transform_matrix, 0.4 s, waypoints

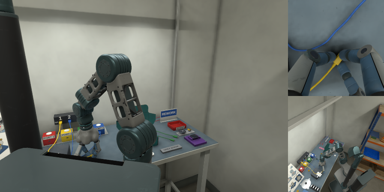R 374 282 19, 8 -2 -100, -20 -98 0, 11, tips 0 -14 158, 22 0 156, 0 16 158, -131 0 131. Base. Camera -305 -121 543, 94 18 -27, 19 -98 0
matrix: 0.977 -0.198 0.081 0.374 -0.197 -0.980 -0.016 0.282 0.082 0.000 -0.997 0.019; gripper: 0.011; thumb: 0.000 -0.014 0.158; index: 0.022 0.000 0.156; middle: 0.000 0.016 0.158; ring: -0.131 0.000 0.131
base: 0.000 0.000 0.000

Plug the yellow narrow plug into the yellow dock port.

matrix: 0.977 -0.199 0.078 0.374 -0.198 -0.980 -0.018 0.281 0.080 0.002 -0.997 0.030; gripper: 0.000; thumb: 0.000 -0.007 0.156; index: 0.023 0.000 0.158; middle: 0.000 0.015 0.158
